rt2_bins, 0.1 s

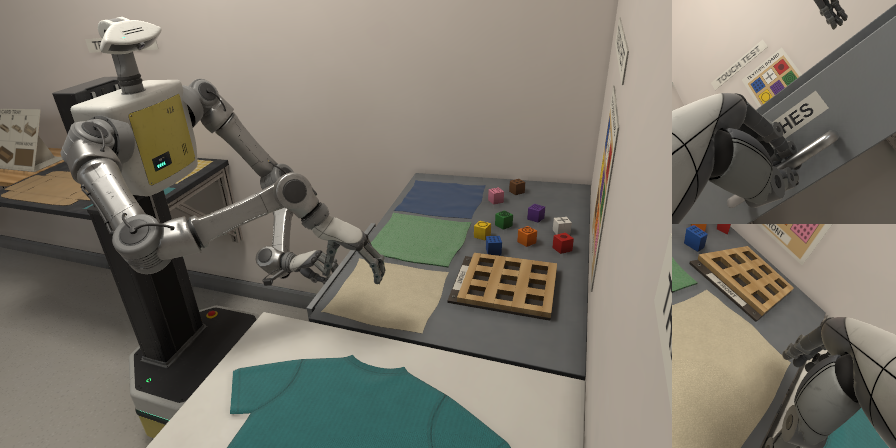R 798 -232 903, 0 0 -100, 99 12 0, 104, tips 9 -10 133, 25 112 135, 6 113 135, -11 113 131. L 615 17 673, 82 -2 -57, -57 1 -82, 0, tips 18 -45 133, 28 -58 135, 7 -57 134, -11 -61 131. Base. Camera 1199 -1087 1528, -40 79 -47, 91 39 -11

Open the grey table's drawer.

0 128 128 128 128 128 128 0 128 128 128 128 128 128 128 128 128 128 128 128 121 128 128 128 128 128 255 128 128 128 128 128 128 128 128 128 128 128 128 128 128 128
